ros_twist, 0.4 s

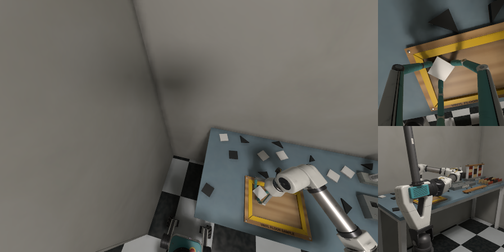R 479 -346 23, -1 -1 -100, -71 -71 1, 57, tips 0 -32 199, 32 18 199, -32 18 199. Base. Camera 277 7 861, 54 13 -83, 23 -97 -1

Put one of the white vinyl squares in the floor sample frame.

twist: {linear: {x: 0.000, y: 0.000, z: -0.005}, angular: {x: 0.00, y: 0.00, z: 0.00}}
gripper: {position: 0.057}
thumb: {thumb_x: 0.000, thumb_y: -0.009, thumb_z: 0.002}
index: {index_x: 0.025, index_y: 0.008, index_z: 0.004}
middle: {middle_x: -0.027, middle_y: 0.008, middle_z: 0.005}
cmd_vel: {linear: {x: 0.000, y: 0.000}, angular: {z: 0.000}}
